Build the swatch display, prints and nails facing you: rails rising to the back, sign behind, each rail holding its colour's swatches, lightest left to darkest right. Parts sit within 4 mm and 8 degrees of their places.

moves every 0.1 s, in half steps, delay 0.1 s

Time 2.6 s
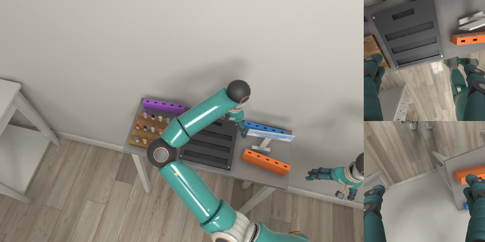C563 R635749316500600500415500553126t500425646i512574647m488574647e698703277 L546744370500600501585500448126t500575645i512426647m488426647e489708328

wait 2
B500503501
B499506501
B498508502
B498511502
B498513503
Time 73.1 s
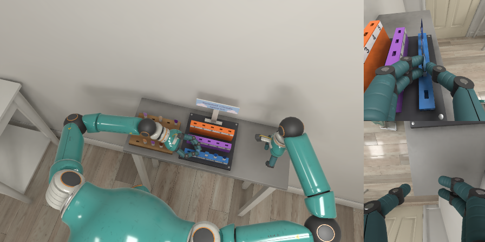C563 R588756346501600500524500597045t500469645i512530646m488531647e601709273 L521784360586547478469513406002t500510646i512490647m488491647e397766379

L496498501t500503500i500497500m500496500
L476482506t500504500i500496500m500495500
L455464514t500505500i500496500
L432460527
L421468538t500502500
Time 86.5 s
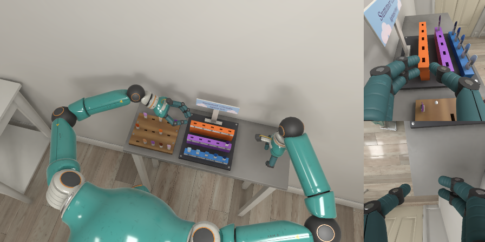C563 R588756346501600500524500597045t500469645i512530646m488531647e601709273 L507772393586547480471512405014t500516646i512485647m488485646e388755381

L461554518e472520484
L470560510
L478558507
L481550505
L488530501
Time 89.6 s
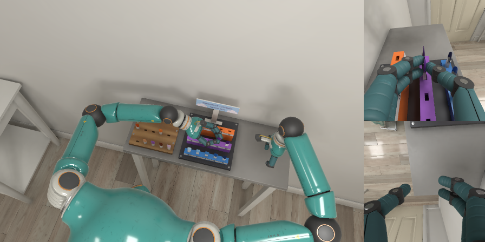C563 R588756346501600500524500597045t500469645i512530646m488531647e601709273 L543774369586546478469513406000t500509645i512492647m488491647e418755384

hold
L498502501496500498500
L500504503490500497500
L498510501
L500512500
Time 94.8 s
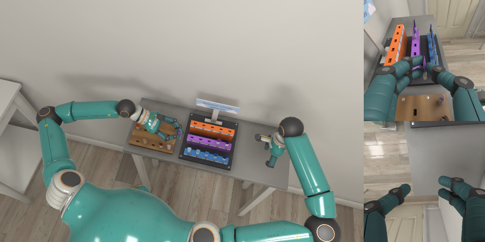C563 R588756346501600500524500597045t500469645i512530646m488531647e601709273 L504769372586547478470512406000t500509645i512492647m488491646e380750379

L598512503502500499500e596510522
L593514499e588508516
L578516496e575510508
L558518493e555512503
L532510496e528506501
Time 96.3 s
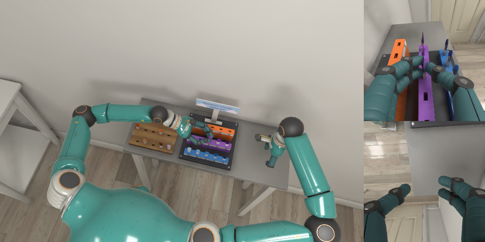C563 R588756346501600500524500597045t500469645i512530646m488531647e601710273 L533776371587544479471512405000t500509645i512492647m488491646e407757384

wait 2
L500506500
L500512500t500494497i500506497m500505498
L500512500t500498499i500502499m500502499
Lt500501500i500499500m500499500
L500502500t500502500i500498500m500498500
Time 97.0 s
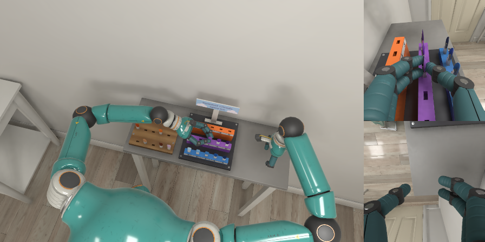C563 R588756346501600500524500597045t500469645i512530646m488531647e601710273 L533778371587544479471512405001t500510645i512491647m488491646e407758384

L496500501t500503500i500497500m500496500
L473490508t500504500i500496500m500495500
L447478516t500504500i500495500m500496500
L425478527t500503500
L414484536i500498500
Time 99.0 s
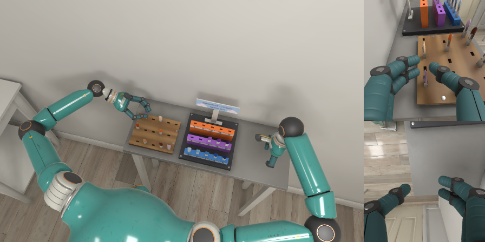C563 R588756346501600500524499597045t500469645i512530646m488531647e601709273 L464785405585548480471512405013t500516646i512485647m488485647e360756365

hold
hold
L500500500
Lt500496500i500505500m500504500
L500502500t500495500m500505500
L500506500t500495500i500506500m500505500
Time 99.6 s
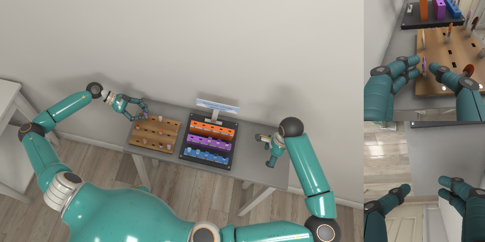C563 R588756346501600500524500597045t500469645i512530646m488531647e601709273 L462789405585548480471512405012t500515646i512486647m488486647e359757364

Lt500495500i500506500m500505500
Lt500495500i500506500m500505500
Lt500500499i500501500m500502500
L500496500t500496498i500503498m500502499
L502472499t500493497i500506497m500504498
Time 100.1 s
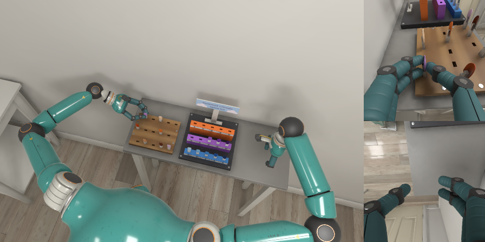C563 R588756346501600500524500597045t500469645i512530646m488531647e601709273 L462789405585548480471512405002t500510646i512491648m488491647e360758364

L508446497t500490496i500507497m500506497
L528444484i500507497
L552460470t500492497
L575476460t500494497i500506497m500504498
L587484453499502498500e534498527
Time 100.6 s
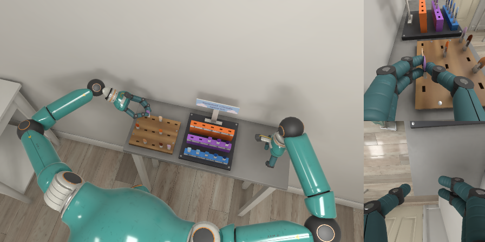C563 R588756346501600500524500597045t500469645i512530646m488531647e601709273 L468779402585548480471512405000t500509645i512492647m488492647e360753366

L592486449i500505498m500505498
L591486450t500493497
L591486450502500499500
L591486450
L592486452500500497500
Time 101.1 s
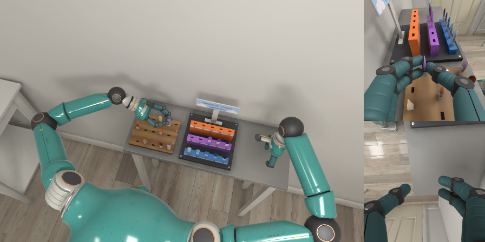C563 R588756346501600500524500597045t500469645i512530646m488531647e601709273 L492775389586547479470512405001t500509645i512492647m488491646e372754374

L592488452
L589494454502500499500e573490529
L585498460
L572506469
L558514480
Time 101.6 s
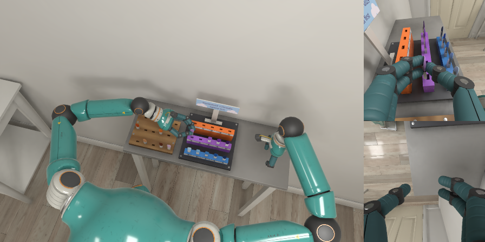C563 R588756346501600500524500597045t500469645i512530646m488531647e601709273 L516772376586546479470513406001t500509645i512492647m488491646e391752382

L533510490
hold
hold
hold
hold
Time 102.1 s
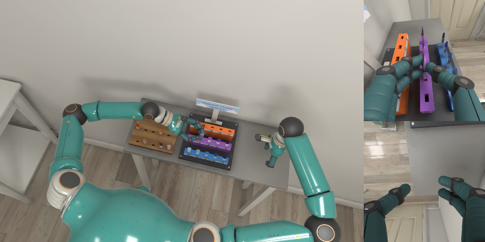C563 R588756346501600500524500597045t500469645i512530646m488531647e601709273 L524774374586546479470513406001t500509645i512492647m488491646e399754384

hold
L500504500
L500508500498498501500
L500510500
L500510500
L500508500
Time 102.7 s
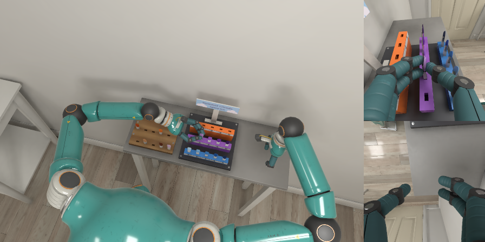C563 R588756346501600500524500597045t500469645i512530646m488531647e601709273 L524775374586546479471512405001t500509645i512492647m488491646e399754384

hold
hold
hold
L500506500
L500512500t500495498i500504498m500504498
L500512500t500498500i500501500m500501500
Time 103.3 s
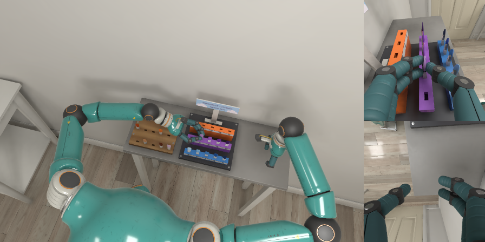C563 R588756346501600500524500597045t500469645i512530646m488531647e601709273 L524777374586546479470513405001t500509645i512492647m488491646e399755383

Lt500501500i500499500m500499500
Lt500502500i500498500m500498500
L496500501t500503500i500497500m500496500
L475482504t500504500i500496500m500495500
L451464505t500504500i500495500
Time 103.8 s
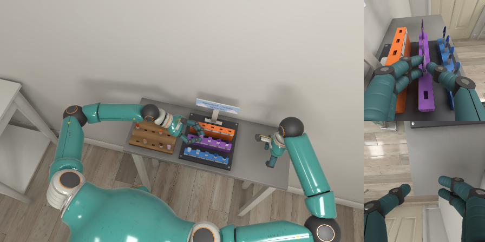C563 R588756346501600500524500597045t500469645i512530646m488531647e601709273 L524778374586546479470512405005t500512646i512489647m488489647e398756383

L425470495
L410490476
L409516464498500501500
L419536461e418492465
L434546473e433500466
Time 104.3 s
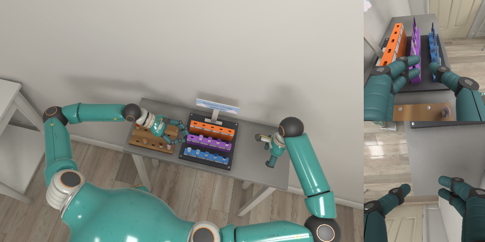C563 R588756346500600500524500597045t500469645i512530646m488531647e601709273 L507773371586546480471513405013t500516646i512485647m488485647e379752378

L446550486
L458550497
L470544503
L482528503
hold
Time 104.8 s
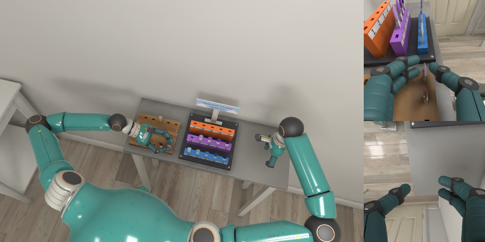C563 R588756346501600500524500597045t500469645i512530646m488531647e601709273 L491787366586546479471512405014t500516646i512485647m488485647e366754370

hold
L501498502500500503500
hold
L500500500500500500500
hold
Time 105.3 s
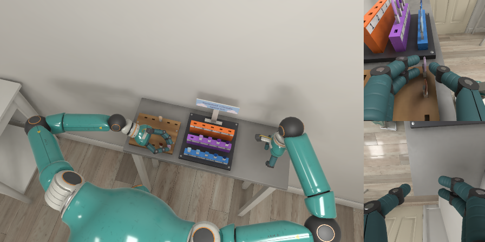C563 R588756346501600500524500597045t500469645i512530646m488531647e601709273 L490788367586547479471512405014t500516646i512485647m488485647e366754370

hold
L502502499t500495500i500505500m500504500
L502506499i500506500m500505500
Lt500494500i500506500m500505500
Lt500494500i500507500m500505500
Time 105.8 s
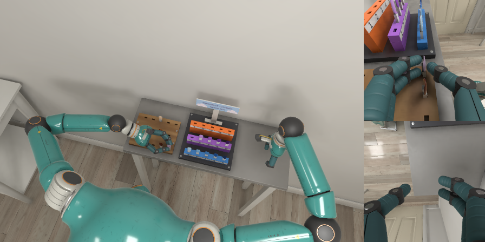C563 R588756346501600500524500597045t500469645i512530646m488531647e601709273 L490789366586547479471512405006t500512646i512489647m488489647e365755370

Lt500494500i500507500m500505500
L500496500t500498499i500503499m500502499
L500476500t500495497i500505497m500504498
L504452502t500492495i500507496m500506497
L518446507t500490495i500508496m500506497
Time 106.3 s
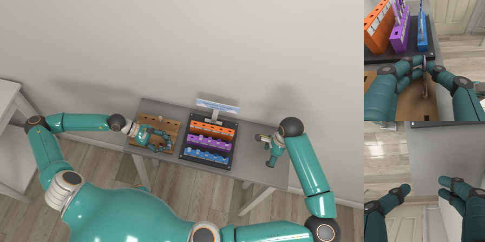C563 R588756346501600500524500597045t500469645i512530646m488531647e601710273 L490785367586547479471512405001t500510646i512491647m488491647e365754370

L535452513
L558462523502502499500
L575470528e573502539
L580476529500500497500e579502537
L578480529500500497500
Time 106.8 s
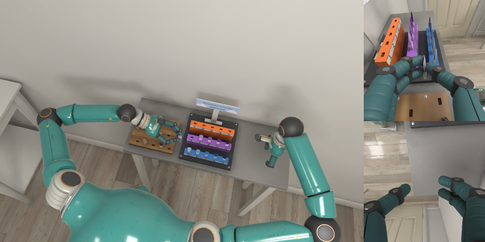C563 R588756346501600500524500597045t500469645i512530646m488531647e601709273 L504774372586547479470512406000t500509645i512492647m488491646e377751377

L557496522502500499500
L537506515
L516508508502500499500
hold
hold
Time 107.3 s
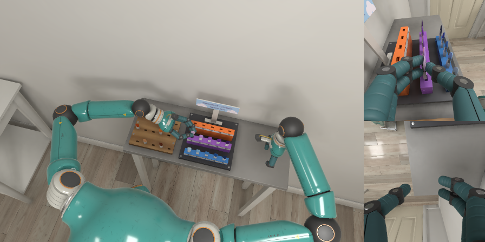C563 R588756346501600500524500597045t500469645i512530646m488531647e601710273 L515774376586546479469514406000t500509645i512492647m488491646e390753382

hold
L499502498497500500500
L499506498
L500510500497498500500
L500512500
hold
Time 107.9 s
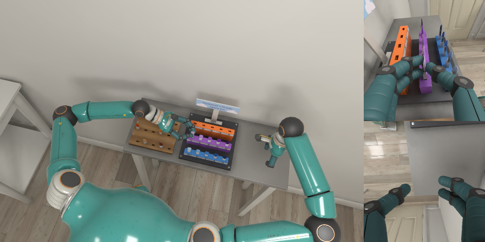C563 R588756346501600500524500597045t500469645i512530646m488531647e601710273 L515775376587545478470512405000t500509645i512492647m488491646e390754382

hold
L500500500
hold
L500502500
L500508500
L500512500t500493497i500506497m500504498
L500510500t500498499i500502499m500502499
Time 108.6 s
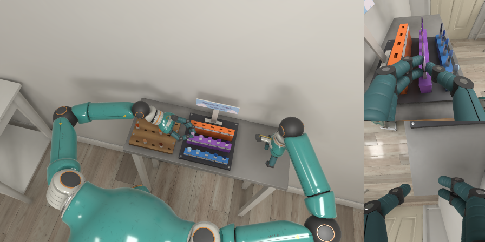C563 R588756346501600500524500597045t500469645i512530646m488531647e601710273 L515776376587545479470512405000t500509645i512492647m488491646e389755381

L500506500t500501500i500499500m500499500
Lt500502500i500498500m500498500
L496498501t500503500i500497500m500497500
L475480504t500504500i500496500m500496500
L451466505t500505500i500495500m500496500
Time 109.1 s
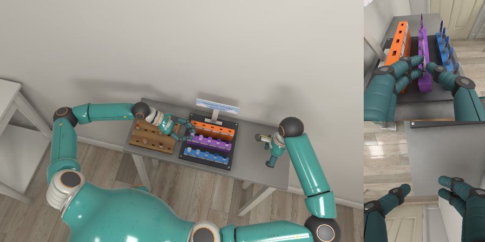C563 R588756346501600500524500597045t500469645i512530646m488531647e601710273 L515778376587545479470512405005t500511646i512489647m488489646e389756381

L425470492
L412488474500500503500i500498500
L412516464
L419536461500500503500e422486454
L435548472e438494459
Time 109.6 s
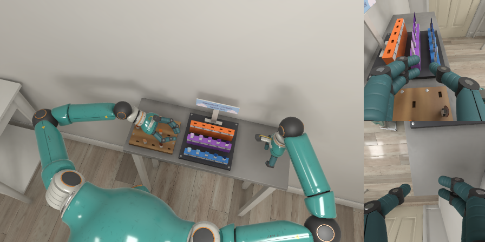C563 R588756346500600500524499597045t500469645i512530646m488531647e601710273 L495774372586546479471512405014t500516646i512485647m488485646e371750374

L449550486
L460552498
L468544504
L481528505
hold
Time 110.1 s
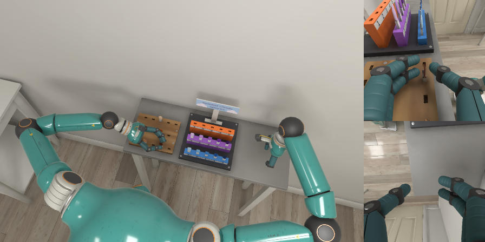C563 R588756346501600500524500597045t500469645i512530646m488531647e601709273 L482787368586547479471511405014t500516646i512485647m488485646e359752365

hold
hold
L502504499501500502500t500495500i500506499m500505500
L503506500
Lt500495500i500506500
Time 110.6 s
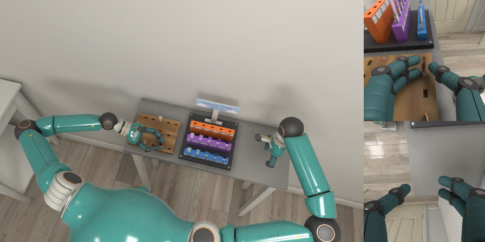C563 R588756346501600500524500597045t500469645i512530646m488531647e601709273 L481788369586548479471512405010t500514646i512487647m488487647e358752364

Lt500495500i500505500m500505500
Lt500495500i500505500m500505500
L500494500t500499500i500501500m500505500
L499468498t500496498i500503498m500502499
L499436498t500493496i500506497m500503497
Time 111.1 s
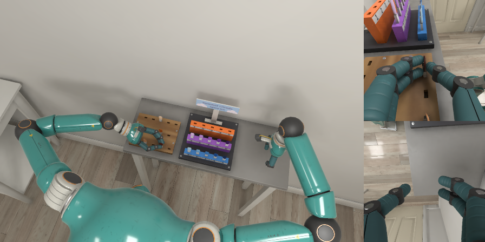C563 R588756346501600500524500597045t500469645i512530646m488531647e601709273 L481788369586548480471512405002t500511647i512491647m488492647e359752365

L502410499t500492496
L506400501t500493497i500505498m500504498
L528408506e522458526
L556424510
L583450516
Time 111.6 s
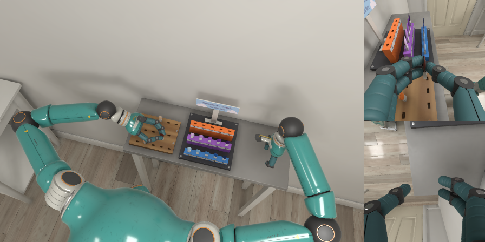C563 R588756346501600500524500597045t500469645i512530646m488531647e601709273 L485765369585548480471512405001t500509645i512492647m488491646e360741368

L597476521500500497500
L604490523
L606492522i500506498
L606490522t500492497m500505498
L606490522502500499500t500491496i500507497m500506498e605496528
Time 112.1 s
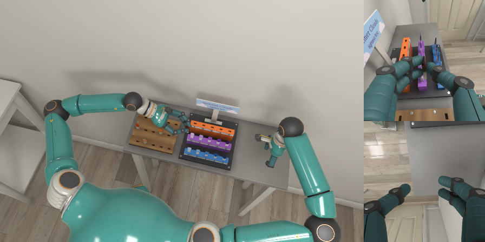C563 R588756346501600500524500597045t500469645i512530646m488531647e601709273 L512759375586547479470512405001t500509645i512492647m488491646e385744382

L606492522
L606492522t500492496
L604496521502500499500
L600504519
L585524512
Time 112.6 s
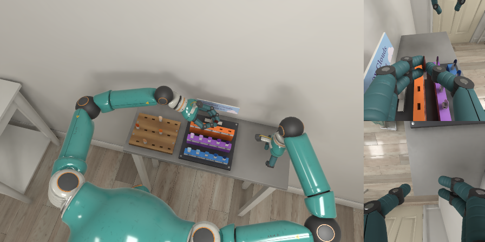C563 R588756346501600500524500597045t500469645i512530646m488531647e601709273 L540757380586547478469513406001t500509645i512492647m488491646e414744387

L568540506
L548550501
L535548496t500494497i500505498m500504498
L518530497
L506510498
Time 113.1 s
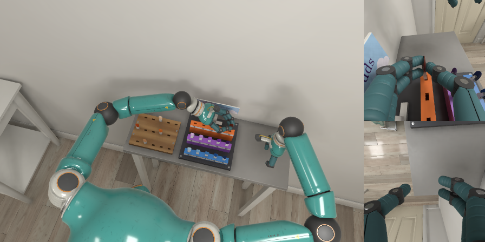C563 R588756346501600500524500597045t500469645i512530646m488531647e601709273 L555768381586547479469513406001t500510645i512492647m488492646e431749384

Lt500494498
hold
hold
L497504500499500496500
L496508501498498494500
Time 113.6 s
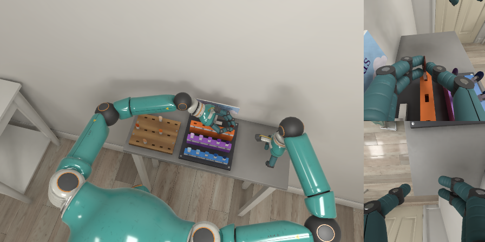C563 R588756346501600500524500597045t500469645i512530646m488531647e601709273 L555768381586546479470513406001t500510646i512492647m488492646e431750383

L496512501
L500510500499500498500
hold
hold
L500500500
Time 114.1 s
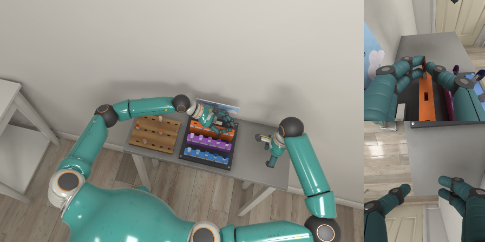C563 R588756346501600500524500597045t500469645i512530646m488531647e601709273 L555770381587544479471513405001t500510646i512492647m488492646e430753383

hold
L500502500
L500508500
L500512500t500495498i500504499m500503499
L500510500t500498500i500501500m500501500
L500506500t500501500i500499500m500499500
Lt500502500i500498500m500498500
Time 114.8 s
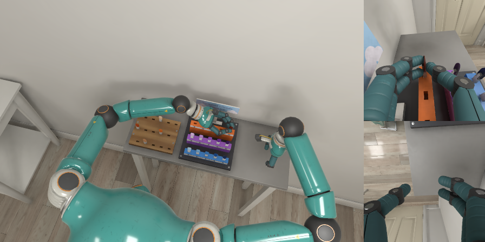C563 R588756346501600500524500597045t500469645i512530646m488531647e601709273 L555772381587544479471513405002t500510646i512491647m488491646e430754383

L494498502t500503500i500497500m500497500
L468488507t500504500i500496500m500495500
L439478512t500504499i500495499m500496500
L410480514
L396490512i500498500e398492508
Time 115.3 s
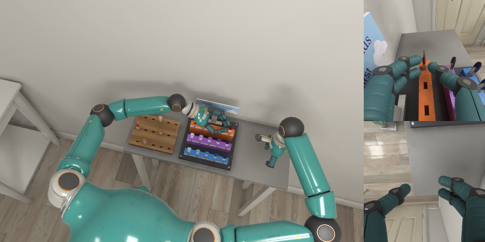C563 R588756346500600500524500597045t500469645i512530646m488531647e601709273 L548770382587544479471513405011t500515646i512487647m488487646e423753384

L390502511500500503500t500501500e394496501
L391508509e395502492
L389514507e397506484
L389514507
L389512507500500503500
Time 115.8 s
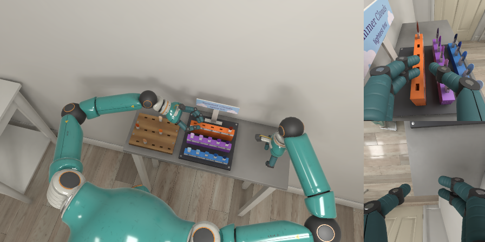C563 R588756346500600500524500597045t500469645i512530646m488531647e601710273 L519770385587545480471513405014t500516645i512485647m488486646e395753383

L389512507
L392512507
L391514509498502501500
L392512510
L392514507500502503500
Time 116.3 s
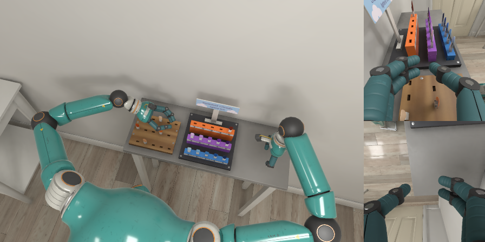C563 R588756346500600500524500597045t500469645i512530646m488531647e601709273 L489774387586546480471512405014t500516645i512485647m488486646e369752372

L392518507500500503500e427476445
L398522508e436474446
L415532510e455496454
L435544510e471524462
L452548509e487548470
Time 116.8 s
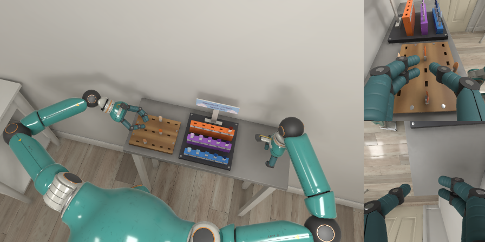C563 R588756346500600500524499597045t500469645i512530646m488531647e601709273 L462780390586547480471512405014t500516645i512485647m488486646e351748358

L465546507e492552473
L481528505e499534486
Le502514496
hold
hold
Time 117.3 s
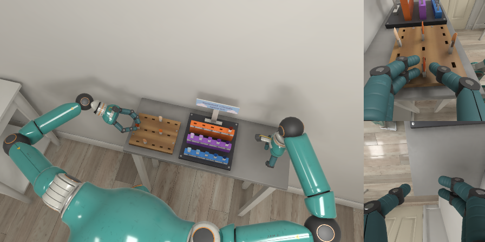C563 R588756346501600500524499597045t500469645i512530646m488531647e601709273 L454788391586547480471512405014t500516645i512485647m488486646e349758352

L503504500t500497500i500505500m500504500
L503506500t500496500
L501506502500500503500t500496500i500506500m500504500
Lt500496500i500506500m500505500
L500500500500500500500t500496500i500506500
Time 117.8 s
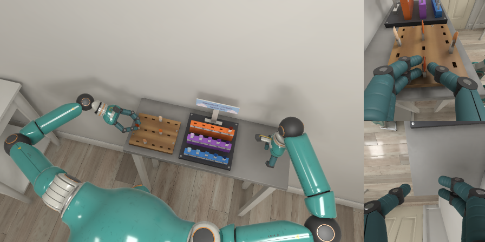C563 R588756346501600500524500597045t500469645i512530646m488531647e601709273 L454789391585548480471511405006t500513645i512489647m488489646e349758353

L500496500t500498500i500503499m500505500
L502470499m500501500
L509444498t500495498i500504498m500503499
L535442496t500492496i500506497m500505497
L565454496t500491496i500507497m500506497
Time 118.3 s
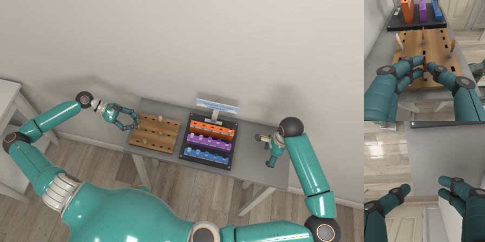C563 R588756346501600500524500597045t500469645i512530646m488531647e601709273 L455783391585548480471511405002t500511646i512492647m488492647e349755354

L588468493i500508497
L601474493502502499500t500494498i500506498m500504498
L605476492e571508559
L607476491i500505498e574502557
L605478492t500493497i500506498
